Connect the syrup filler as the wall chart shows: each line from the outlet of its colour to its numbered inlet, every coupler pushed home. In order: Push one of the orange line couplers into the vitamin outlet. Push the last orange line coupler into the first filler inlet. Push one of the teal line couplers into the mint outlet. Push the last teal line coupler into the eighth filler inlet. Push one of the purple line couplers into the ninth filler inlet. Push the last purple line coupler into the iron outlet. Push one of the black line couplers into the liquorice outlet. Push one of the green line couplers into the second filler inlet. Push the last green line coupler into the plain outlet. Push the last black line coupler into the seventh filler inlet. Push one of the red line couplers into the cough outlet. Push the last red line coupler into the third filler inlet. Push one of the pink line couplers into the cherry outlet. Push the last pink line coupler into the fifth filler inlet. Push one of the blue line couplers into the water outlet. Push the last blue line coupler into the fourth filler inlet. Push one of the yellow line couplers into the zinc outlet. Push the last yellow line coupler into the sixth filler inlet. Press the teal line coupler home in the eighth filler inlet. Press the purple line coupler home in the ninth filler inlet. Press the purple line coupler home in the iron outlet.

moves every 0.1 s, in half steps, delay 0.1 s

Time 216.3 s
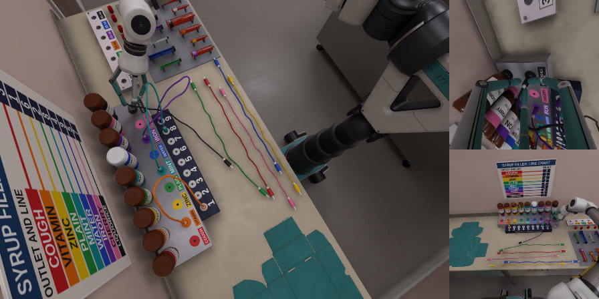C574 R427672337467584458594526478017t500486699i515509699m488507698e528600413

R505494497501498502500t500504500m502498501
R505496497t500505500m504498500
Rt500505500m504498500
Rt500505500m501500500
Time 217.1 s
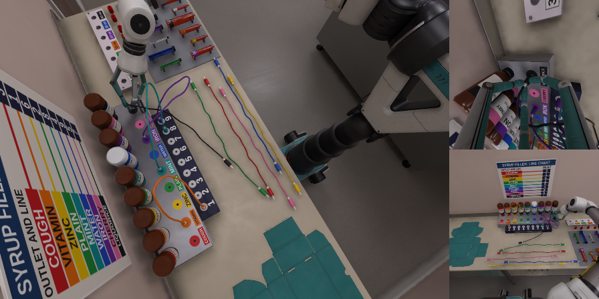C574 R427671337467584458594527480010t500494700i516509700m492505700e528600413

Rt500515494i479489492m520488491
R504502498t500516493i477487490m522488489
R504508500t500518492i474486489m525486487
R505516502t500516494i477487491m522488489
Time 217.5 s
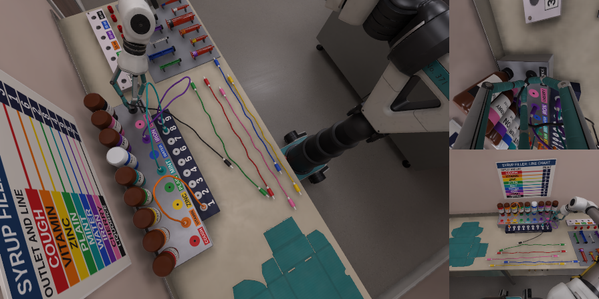C574 R427671337467584458594527480007t500495698i515508699m494503699e528600413

R505522502t500518493i474486490m525486488
R504528503t500520492i472484488m527485486
R505532504
R506532506
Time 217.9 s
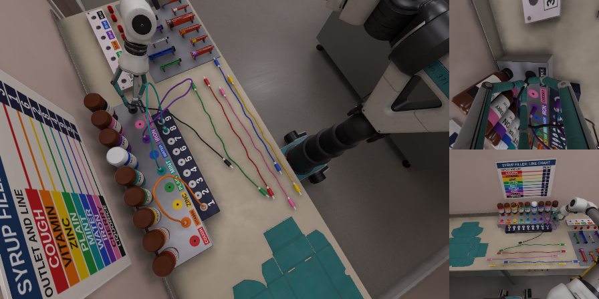C574 R428672337466584457594527479006t500495698i515508699m494502699e528601413

R507524505
R510524506
R513524507
R512522505
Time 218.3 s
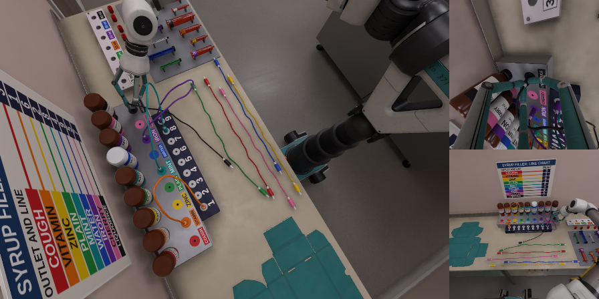C574 R428673338466583457594528479006t500495698i514508699m493501699e529601414

R510520501
R507514501
R505508502
R505504502
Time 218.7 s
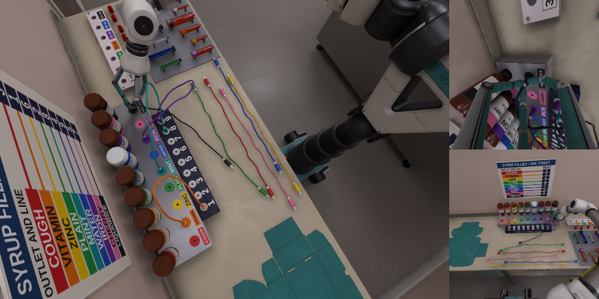C574 R428673338466583457594528479006t500494698i514507699m493501699e529601414

hold
R505502502
hold
hold
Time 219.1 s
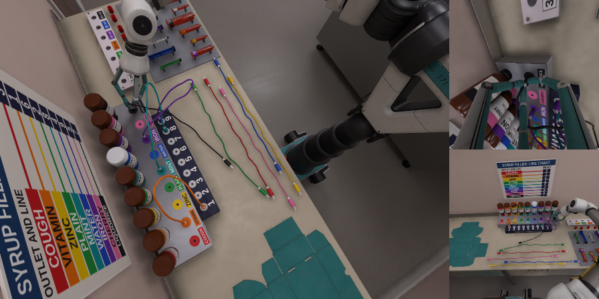C574 R428673338466584457594527479006t500494698i514507699m494501699e529600414

hold
R507498501
R507496501t500520491
R505494502t500512495i480489492m519492491
Rt500497499i493497497m502501497
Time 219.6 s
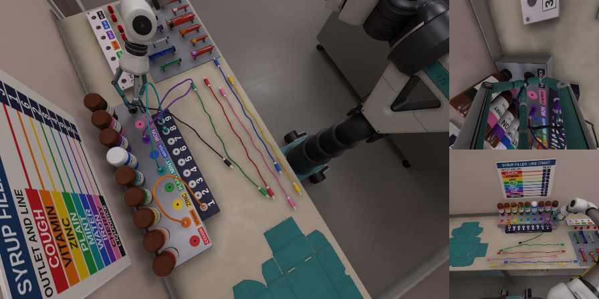C574 R428673338467584458594527480006t500494698i514507699m494501699e529600414

Rt500487501i503502500m490508500
R505494502t500485502i504503501m488510501
Rt500488502i505504502m489510502
Rt500497500i503502501m492506501
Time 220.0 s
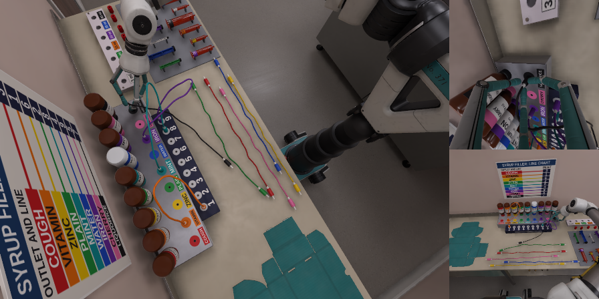C574 R428673338467584458594527480025t500480700i517509699m485509699e529600414

Ri500501500
Rt500501500
R508490502
R515482510m498500500
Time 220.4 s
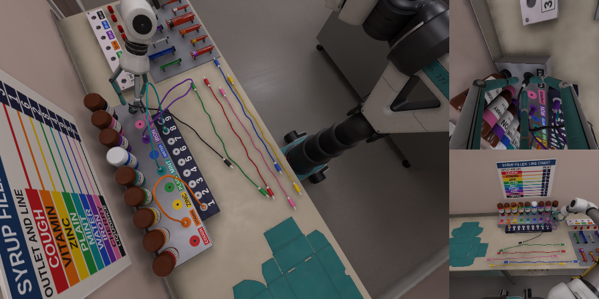C574 R428673338467584458594527480030t500479700i518511700m480512699e529600415

R525464525m499500500
R538444541m499499500
R554428557m500499500
R570420571
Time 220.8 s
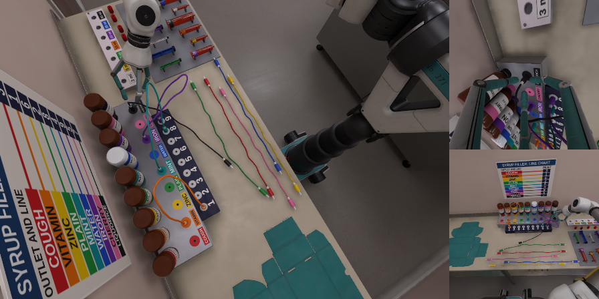C574 R432666343466584458594527480030t500479700i518511700m480512699e533597421

R600424585502494499500m502499500
R631436595503488501500
R661462600507470501500m502499500
R676484598511452503500
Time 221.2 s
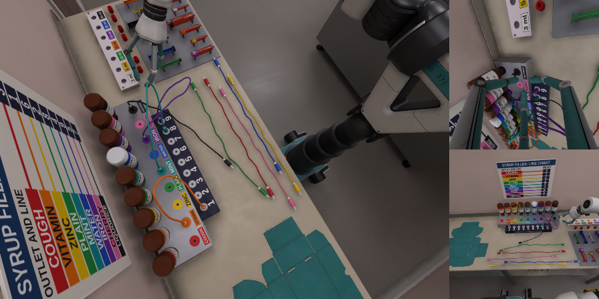C574 R446657356467584458594528483029t500479700i518511700m481511699e543594432

R683508586514430504500
R677522568513410507500
R673536530510392510500e577494542
R661544486508376514500e538504520
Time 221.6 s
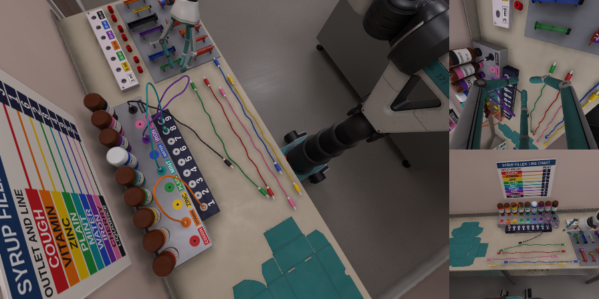C574 R474658369480587454593531519028t500479700i518511700m482510699e564589447

R638550428500366516500
R614552382492360518500
R595556347482360521500
R582558328473362521500
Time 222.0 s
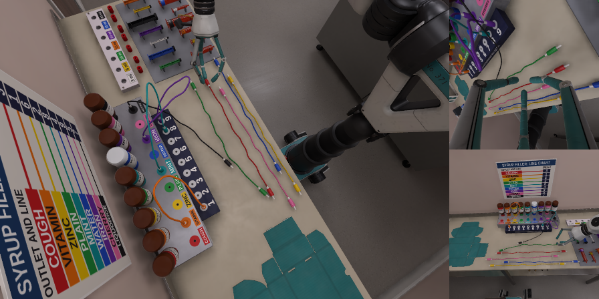C574 R497666358507586450555539574028t500479700i518511700m482510699e566590448

R569562308465368523500e361542398
R552562293460376522500
R527562288456390519500
R505558295457404517500
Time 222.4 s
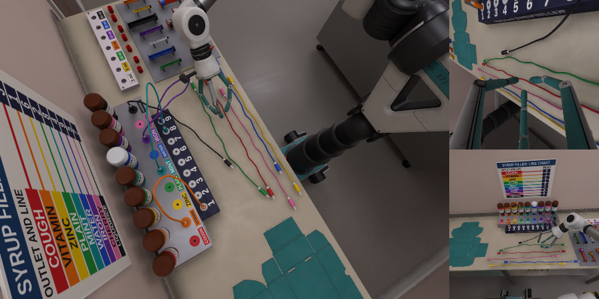C574 R509675329534579449492556582028t500479700i518511700m482510699e545597434

R491550323462424514500
R484538356467444511500
R487524405477464508500
R493512445
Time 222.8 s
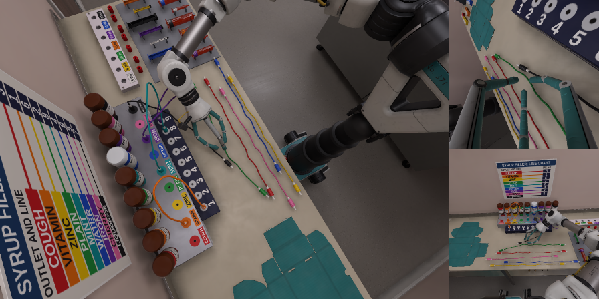C574 R508682302550572452458569559028t500479700i518511700m482510699e527607408

hold
hold
hold
hold
hold
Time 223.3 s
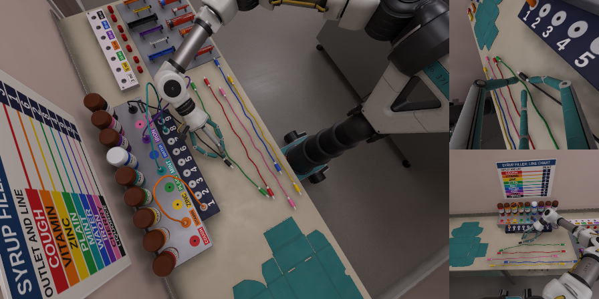C574 R508684297552571452454571554028t500479700i518511700m482510699e524610401

R517498486501498502500t500496500i503501500m497502500
R538498468499496503500e495498491
R568498441499492503500i503501500e492502481
R592498418497490504500e486502469
R613498398497486504500
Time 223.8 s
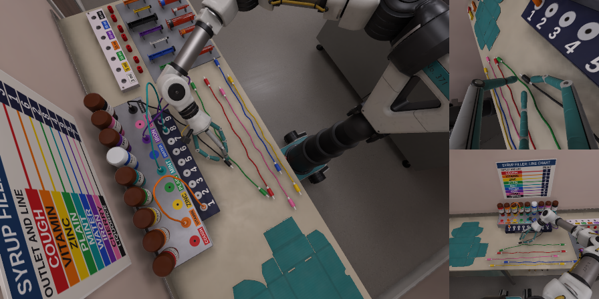C574 R513684292552571453452570552035t500475700i521512700m479512699e523610399

R622498389497486504500
R620498394496484502500
R606498406495484503500
R578498433495486503500
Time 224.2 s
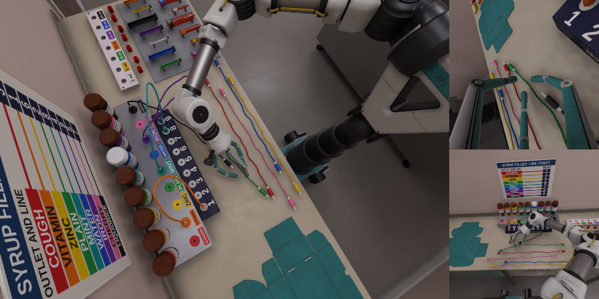C574 R529684278554571456447570548036t500475700i521512700m479512699e520612392

R550498457496488502500
hold
R513498491498496501500
R505498497
